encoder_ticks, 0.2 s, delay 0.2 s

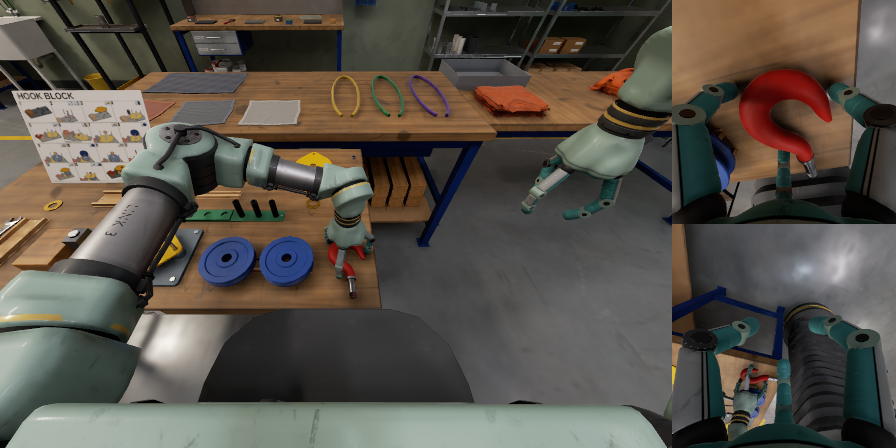R joints 117 70 -99 107 -123 129 3, 415 -410 1057, 0 0 -100, -98 20 0, 64, tips 0 -40 146, 35 20 147, -35 20 146. L joints 91 8 -108 99 -117 86 -10, 437 -27 835, 0 0 -100, 25 -97 0, 111, tips 0 62 147, 55 -32 146, -56 -32 147. Torso joints 335. Base. Head 0 50. Camera 103 -2 1366, 64 0 -77, 0 -100 0
3383,2845,920,3264,651,3515,2079,64,0,-40,146,35,20,147,-35,20,146,3086,2140,823,3172,717,3028,1938,111,0,62,147,55,-32,146,-56,-32,147,335,0,0,2048,2049,2616

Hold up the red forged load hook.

3383,2845,920,3264,651,3515,2079,64,0,-39,146,35,20,147,-34,20,146,3086,2140,823,3173,717,3028,1938,99,0,60,147,48,-28,146,-50,-28,147,335,0,0,2048,2049,2616
